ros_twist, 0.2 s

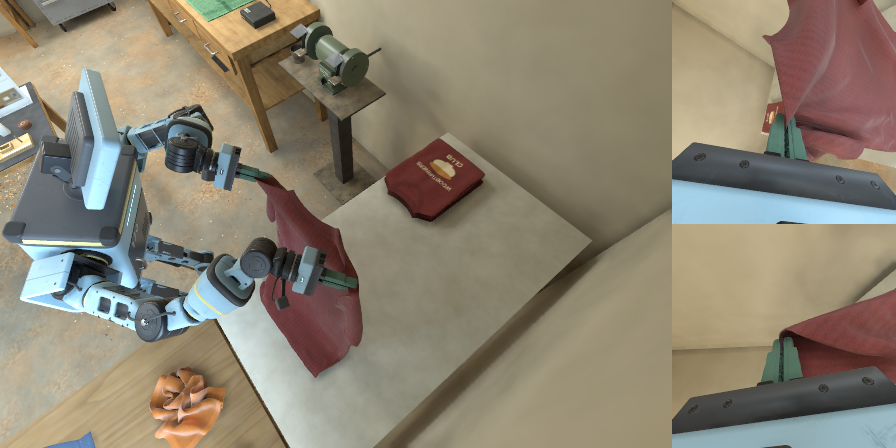R 808 -401 504, 90 -33 -28, -36 -23 -90, 2. L 617 -72 503, 88 -15 -46, -48 -28 -83, 2. Base. Camera 799 -635 1215, -1 48 -88, 99 -12 -7

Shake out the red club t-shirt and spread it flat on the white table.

right_twist: {linear: {x: -0.036, y: -0.014, z: 0.171}, angular: {x: 0.08, y: -0.21, z: -0.06}}
right_gripper: {position: 0.000}
left_twist: {linear: {x: -0.034, y: -0.014, z: 0.168}, angular: {x: 0.34, y: -0.51, z: 0.00}}
left_gripper: {position: 0.000}
cmd_vel: {linear: {x: 0.000, y: 0.000}, angular: {z: 0.00}}
